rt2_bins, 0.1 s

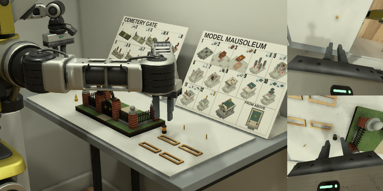R 438 -242 70, 0 0 -100, -40 92 0, 34. L 379 300 150, 0 0 -100, -100 0 0, 16. Base. Camera -445 -1271 618, 58 74 -33, 78 -63 -3

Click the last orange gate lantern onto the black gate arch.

0 128 128 127 128 128 128 176 128 128 128 128 128 128 217 128 128 128
